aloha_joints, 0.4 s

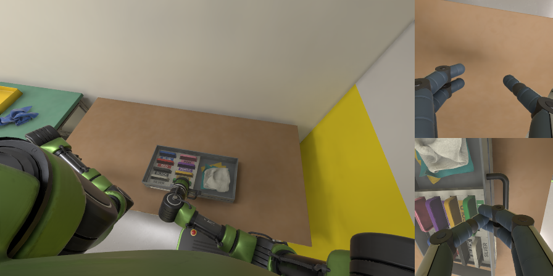R joints -75 1 96 -51 -82 -105, 299 159 964, 22 0 -98, -98 -1 -22, 0, tips 0 -1 142, 12 1 145, -12 1 144. L joints 62 16 96 -20 -77 -151, 296 712 1052, 0 0 -100, -5 100 0, 54, tips 0 36 145, 12 -35 147, -12 -35 146. Torso joints 793. Base. Camera 100 16 1784, 52 10 -85, 19 -98 0
[1.089, 0.283, 1.668, -0.345, -1.343, -2.635, 0.43, 0.000, 0.036, 0.145, 0.012, -0.035, 0.147, -0.012, -0.035, 0.146, -1.314, 0.020, 1.678, -0.887, -1.438, -1.838, 0.00, 0.000, -0.001, 0.142, 0.012, 0.001, 0.145, -0.012, 0.001, 0.144, 0.793, 0.000, 0.000, 0.000]

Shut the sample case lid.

[1.090, 0.282, 1.669, -0.344, -1.343, -2.636, 0.43, 0.000, 0.037, 0.145, 0.012, -0.035, 0.147, -0.012, -0.035, 0.146, -1.253, 0.037, 1.642, -0.828, -1.396, -1.872, 0.00, 0.000, -0.005, 0.144, 0.012, 0.003, 0.146, -0.012, 0.004, 0.146, 0.793, 0.000, 0.000, 0.000]
